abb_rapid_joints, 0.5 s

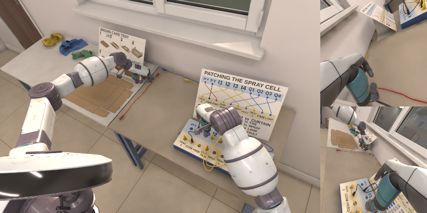R joints 73 40 -39 120 60 -79 14, 664 -67 229, 1 10 -100, 71 70 8, 49, tips 21 10 154, 21 105 155, 9 55 93. L joints 101 55 -84 65 110 -49 -57, 876 449 82, 10 8 -99, -60 80 0, 10, tips 24 -37 133, 26 -80 136, 9 -54 93. Torso joints 422. Base. Camera 165 -299 1084, 46 43 -78, 54 -83 -14
T_ROB_R: MoveAbsJ [73.4,40.1,-39.4,120.4,60.2,-78.6,14.3], vmax, fine, tool0;
T_ROB_R: g_MoveTo 49.2;
T_ROB_R: Set_thumb [21.0,10.4,153.5];
T_ROB_R: Set_index [20.9,105.5,155.0];
T_ROB_R: Set_middle [8.8,54.6,92.6];
T_ROB_L: MoveAbsJ [101.3,54.6,-83.9,65.2,110.4,-48.8,-57.5], vmax, fine, tool0;
T_ROB_L: g_MoveTo 9.9;
T_ROB_L: Set_thumb [24.2,-36.6,133.1];
T_ROB_L: Set_index [26.3,-79.9,135.6];
T_ROB_L: Set_middle [8.6,-54.0,93.0];
Set_torso [422.1];
Set_base [0.0,0.0,0.0];

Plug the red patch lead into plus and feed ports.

T_ROB_R: g_MoveTo 49.0;
T_ROB_R: Set_thumb [21.0,10.6,153.5];
T_ROB_R: Set_index [20.9,105.2,155.0];
T_ROB_R: Set_middle [8.8,54.4,92.2];
T_ROB_L: MoveAbsJ [100.2,53.5,-83.1,62.4,111.0,-48.7,-59.8], vmax, fine, tool0;
T_ROB_L: g_MoveTo 10.1;
T_ROB_L: Set_thumb [24.2,-36.4,133.7];
T_ROB_L: Set_index [26.2,-80.0,135.7];
T_ROB_L: Set_middle [7.8,-54.0,92.8];
